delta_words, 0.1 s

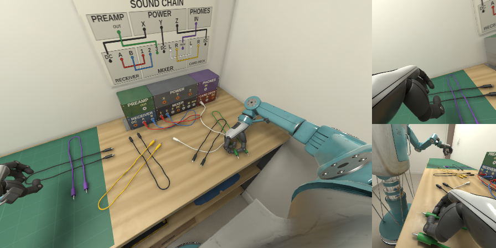R 215 513 333, 10 80 -60, -99 2 -15, 1, tips 22 35 106, 18 59 108, 6 43 74. L -436 394 175, 5 88 47, 74 29 -61, 12, tips 17 -28 107, 17 -66 108, 6 -44 74. Base. Head -31 45. Camera 512, 0 71 71, 100 0 0

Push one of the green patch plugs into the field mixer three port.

R right 2 down 5 near 2 tipnear 1 tipleft 1 close 1t496500500i501494499m500500500 L right 1 up 1 away 1 tipaway 0 close 1t499500500i500500500m500500500 B500500500 E501500
